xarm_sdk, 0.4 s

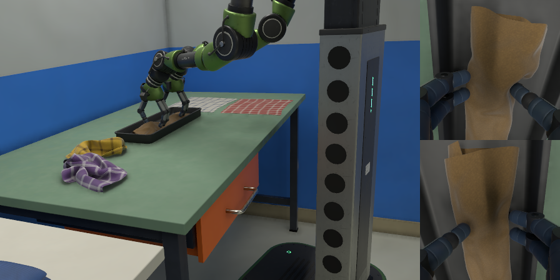R 598 6 846, 1 0 -100, -97 -25 -1, 45, tips 0 -32 145, 12 31 147, -12 30 147. L 564 164 843, 0 0 -100, 97 24 0, 46, tips 0 32 145, 12 -31 146, -12 -31 146. Base. Camera -498 1246 1204, 57 -77 -28, -81 -58 -5
right.set_servo_cartesian([597.6, 5.6, 845.8, -179.6, -0.1, -75.8])
right.set_gripper_position(306)
right.move_thumb(0.0, -32.0, 145.3)
right.move_index(11.5, 30.7, 146.7)
right.move_middle(-11.5, 30.4, 146.5)
left.set_servo_cartesian([564.3, 164.3, 842.7, 179.9, -0.1, 104.0])
left.set_gripper_position(312)
left.move_thumb(0.0, 32.5, 145.2)
left.move_index(11.5, -30.9, 146.5)
left.move_middle(-11.5, -30.9, 146.2)
base.move(0.0, 0.0, 0.0)

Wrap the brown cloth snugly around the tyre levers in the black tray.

right.set_servo_cartesian([597.7, 4.0, 858.6, -179.6, -0.1, -75.8])
right.set_gripper_position(308)
right.move_thumb(0.0, -31.8, 145.3)
right.move_middle(-11.5, 31.4, 146.2)
left.set_servo_cartesian([563.5, 165.7, 855.6, 179.8, -0.1, 104.0])
left.move_thumb(0.0, 32.3, 145.2)
left.move_index(11.5, -31.5, 146.4)
left.move_middle(-11.5, -31.2, 146.0)
